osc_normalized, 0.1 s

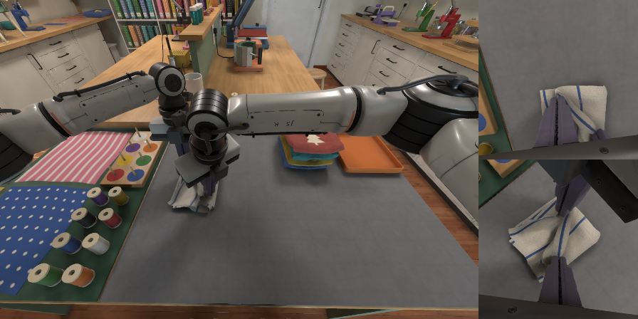R 430 81 855, 16 14 -98, 64 -76 0, 1. L 507 151 846, -12 -1 -99, 0 -100 1, 2. Base. Head 0 46. Camera 151 0 1256, 70 0 -72, 0 -100 0

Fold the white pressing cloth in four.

[-0.001, 0.003, 0.016, 0.000, -0.007, -0.014, 1.00, 0.000, 0.000, 0.000, 0.000, 0.000, 0.000, 1.00, 0.000, 0.000, 0.000, 0.000, 0.000]
